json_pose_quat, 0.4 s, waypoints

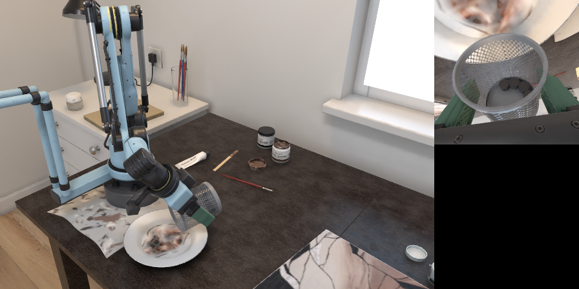R 238 2 70, 10 60 -79, -96 27 9, 82. Camera 751 -505 641, -58 65 -49, 75 67 0
{"arm": {"position": [0.238, 0.002, 0.070], "rotation": [0.230, -0.562, 0.761, 0.227], "gripper": 0.082}}

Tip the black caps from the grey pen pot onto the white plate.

{"arm": {"position": [0.244, -0.010, 0.079], "rotation": [0.316, -0.500, 0.761, 0.267], "gripper": 0.072}}
